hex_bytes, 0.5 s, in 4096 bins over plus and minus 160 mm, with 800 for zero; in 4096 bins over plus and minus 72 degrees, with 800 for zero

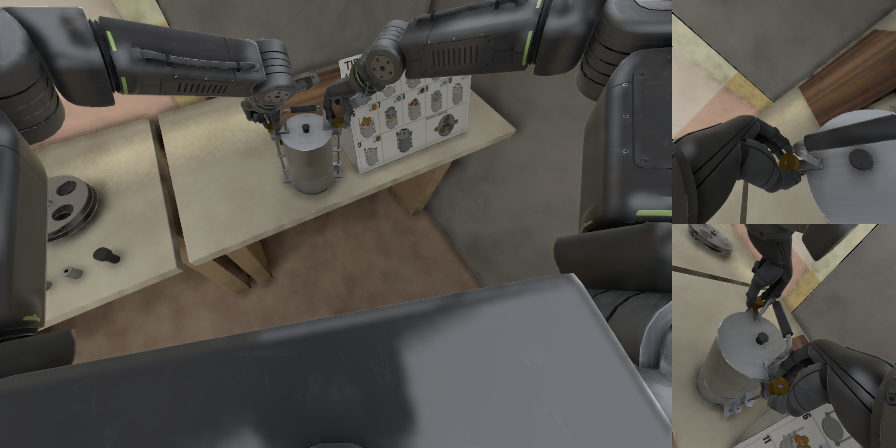R 6 412 486, 0 100 0, -78 0 62, 21, tips 12 22 105, 20 55 105, 6 55 106, -8 34 56, -18 33 50. L -150 412 467, 0 100 0, 61 0 -79, 20, tips 13 -22 105, 20 -55 106, 5 -56 106, -8 -34 55, -18 -33 50. Base. Camera 616, 0 89 45, 100 0 0

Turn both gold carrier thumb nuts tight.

8048058038037F3D22F568178B37C07F57C17E97F37AC7CF8008007D88098017EF8018077FE7EC803D1DF6F80E7337BC7F985C7DD7FF8597DA8008007D58128007D1800800800
